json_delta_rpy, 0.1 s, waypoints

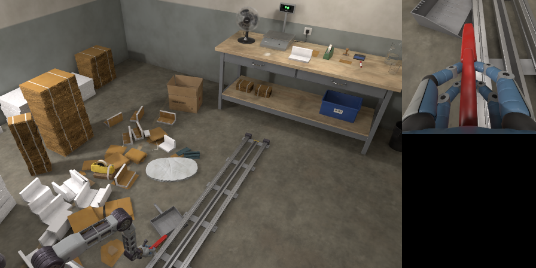R 147 -586 99, -7 -67 -74, -100 1 8, 15, tips 17 -16 146, 18 15 146, -18 4 145, -18 -5 146. Base. Camera -800 328 2169, 39 -69 -61, -87 -50 0

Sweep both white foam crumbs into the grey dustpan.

{"arm": {"position": {"x": 1.3, "y": 0.5, "z": 1.3}, "rotation": {"roll": -0.5, "pitch": 0.0, "yaw": -0.1}, "grip": 0.00, "thumb": {"thumb_x": 0.5, "thumb_y": 29.9, "thumb_z": -16.0}, "index": {"index_x": 0.0, "index_y": -41.3, "index_z": -26.1}, "middle": {"middle_x": 0.0, "middle_y": -37.2, "middle_z": -30.1}, "ring": {"ring_x": 0.0, "ring_y": 37.6, "ring_z": -29.3}}, "base": {"forward": 0.0, "left": 0.4, "turn_left": 0.1}}
